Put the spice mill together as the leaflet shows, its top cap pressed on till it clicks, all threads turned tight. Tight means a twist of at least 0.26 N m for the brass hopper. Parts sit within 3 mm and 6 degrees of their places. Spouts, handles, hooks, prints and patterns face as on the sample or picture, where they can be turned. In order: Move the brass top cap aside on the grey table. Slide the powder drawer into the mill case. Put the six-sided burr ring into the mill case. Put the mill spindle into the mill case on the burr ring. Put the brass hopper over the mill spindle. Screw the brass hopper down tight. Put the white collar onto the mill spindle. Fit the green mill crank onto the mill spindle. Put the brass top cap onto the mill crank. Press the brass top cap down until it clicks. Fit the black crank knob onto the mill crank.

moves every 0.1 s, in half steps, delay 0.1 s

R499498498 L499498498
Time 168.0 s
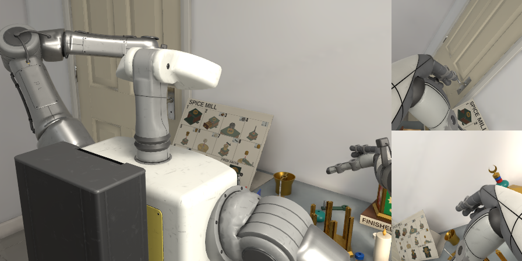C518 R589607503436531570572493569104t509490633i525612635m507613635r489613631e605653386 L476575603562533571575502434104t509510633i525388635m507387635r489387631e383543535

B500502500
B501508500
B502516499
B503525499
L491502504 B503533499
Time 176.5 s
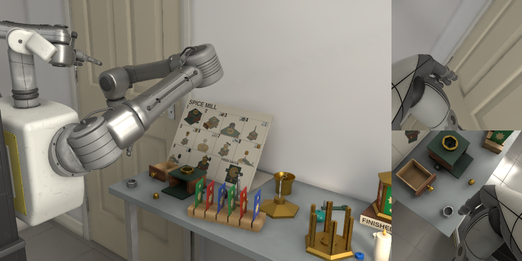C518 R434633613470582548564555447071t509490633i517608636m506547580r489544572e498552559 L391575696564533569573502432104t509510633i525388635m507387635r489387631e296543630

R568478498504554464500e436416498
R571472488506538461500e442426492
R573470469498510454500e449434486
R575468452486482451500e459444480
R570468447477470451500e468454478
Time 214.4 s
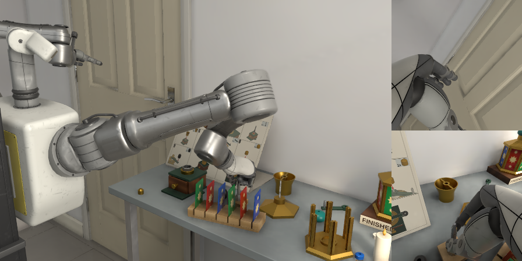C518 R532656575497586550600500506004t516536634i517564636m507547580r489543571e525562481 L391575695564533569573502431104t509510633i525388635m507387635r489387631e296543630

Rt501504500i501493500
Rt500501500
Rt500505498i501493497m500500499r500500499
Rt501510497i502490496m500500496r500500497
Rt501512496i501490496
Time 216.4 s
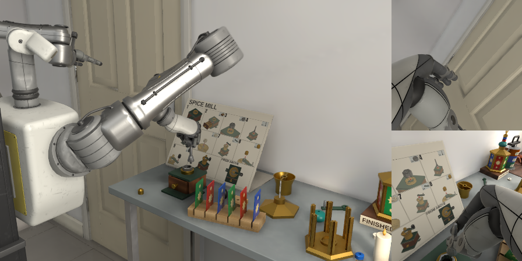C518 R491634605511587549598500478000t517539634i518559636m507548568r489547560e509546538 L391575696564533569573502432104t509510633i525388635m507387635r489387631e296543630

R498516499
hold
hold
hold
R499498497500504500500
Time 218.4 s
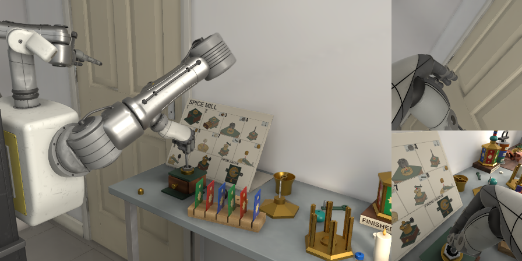C518 R490640606516587546595499470000t517543633i518554634m507548568r489547560e507549545 L391575696564533569573502431104t509510633i525388635m507387635r489387631e296543630

Rt498492501i499509502m500500502r500499503
Rt494469503i497534504m500499505r500499505
Rt493457501i497547502m500499510r500497508
Rt494464499i499539499m500499506r500499506
Rm500500507r500499505
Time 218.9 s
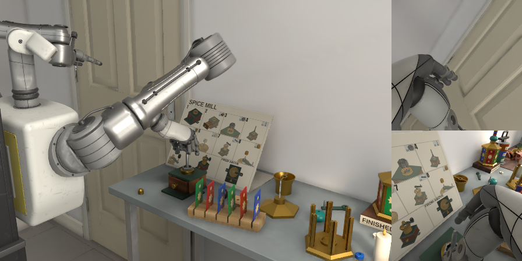C518 R490640606516587546595499470053t511503635i516599637m507547576r489544568e507549545 L391575696564533569573502431104t509510633i525388635m507387635r489387631e296543630

R500494496i501507498r500499503
R497474488
R501456480500498500500
R527450477495494502500
R559458480489488504500
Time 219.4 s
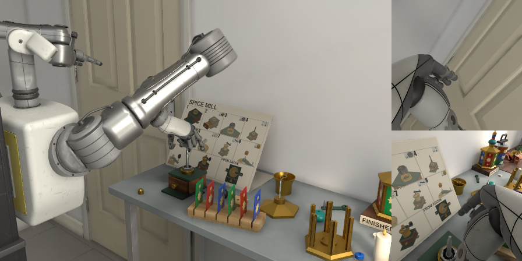C518 R491632603514588545596499472064t510496634i516606635m507547580r489543571e509545537 L391575696564533569573502431104t509510633i525388635m507387635r489387631e296543630

R589476486487482505500
R606492492485480504500
R610498494483478503500e531514422
R607498495484478501500e524514432
R607496495484478501500e521516443
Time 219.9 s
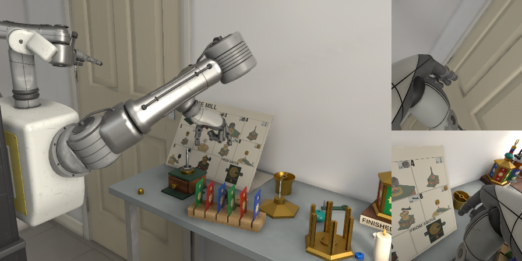C518 R518630601504594533600499490064t510496634i516606635m507547580r489543571e518547514 L391575696564533569573502431104t509510633i525388635m507387635r489387631e296543630

R607498495485478499500
R609502495485478499500
R609506495483478498500
R606512496483478498500
R604522497483478498500
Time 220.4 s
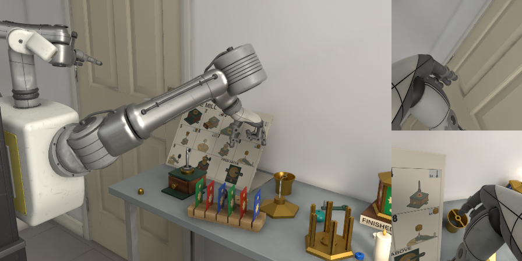C518 R547631599498599517599500511064t510496634i516606635m507547580r489543571e523553505 L391575695564533569573502431104t509510633i525388635m507387635r489387631e296543630

R599534497484480497500
R595542497485480495500
R589552496485478495500
R577558497487480496500
R547558499493488496500
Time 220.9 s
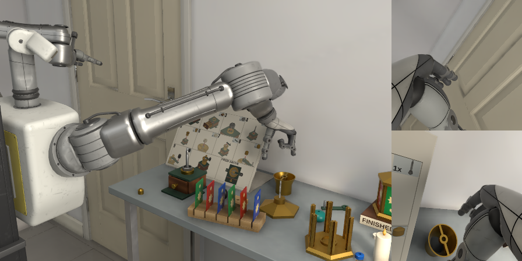C518 R572643598498600501595501530064t510496634i516606635m507547580r489543571e527564509 L391575695564533569573502431104t509510633i525388635m507387635r489387631e296543630

R521552499
R503530499e501512516
R498508499
hold
hold
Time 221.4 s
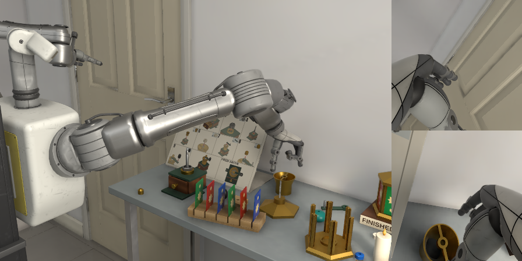C518 R575650598500600500595500532064t510496634i516606635m507547580r489543571e528567511 L391575695564533569573502431104t509510633i525388635m507387635r489387631e296543630

hold
Rt500499500i501501500m499500506
Rt500497500i504503500m499503525
Rt499495500i507505500m498526546
Rt499495499i507505500m500552545
Rm499560527
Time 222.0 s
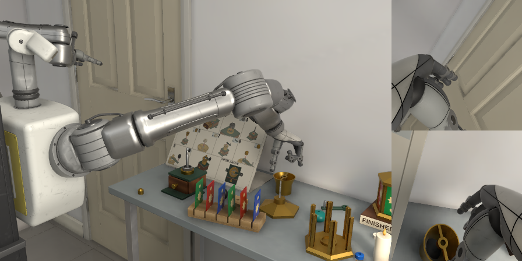C518 R575650598500600500595500532077t509492634i522611635m505560619r489543571e528567511 L391575695564533569573502431104t509510633i525388635m507387635r489387631e296543630

Ri502501500m502536508
Rm501518501
hold
R498504499t501504501i501499501m501497500
R496522498t501506501i500495501m501496500
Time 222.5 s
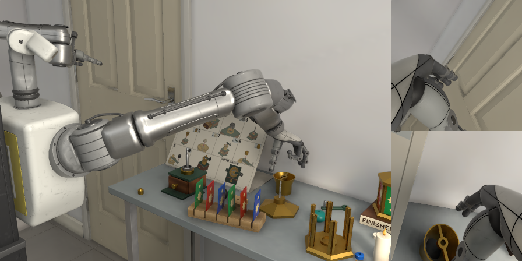C518 R575650598500600500595500532104t509490633i525612635m506612636r489543571e528567512 L391575695564533569573502431104t509510633i525388635m507387635r489387631e296543630

R496538498i500495500m500496499
R498544499i500498500m500498500
R499540497
R499530497i501504498m500499500
R498516499i501506498
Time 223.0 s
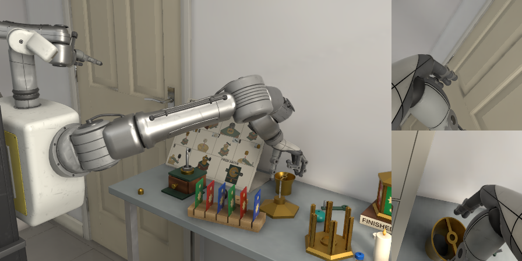C518 R575661598500600500595500532091t510496634i525603638m507606636r489543571e529572514 L391575695564533569573502431104t509510633i525388635m507387635r489387631e296543630

R497506496t500503501i500507498m500498500
R497502496t500501500i500508498m500500499
Ri500504498m500501500
Rt500499499m500501500
Rt500501499i500498499m500498500
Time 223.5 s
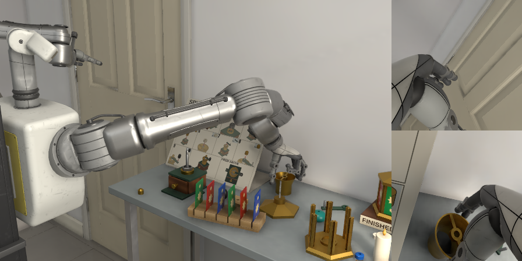C518 R575663598500600500595500532093t510498634i525608636m507606635r489543571e529573514 L391575695564533569573502431104t509510633i525388635m507387635r489387631e296543630

Rt501504500i500496500m500495500
Rt501505500i500495500m500495500
Rt501506500i500495500m500495500
Rt501505500i500496500m500495500
Rt501505500i500495500m500495500
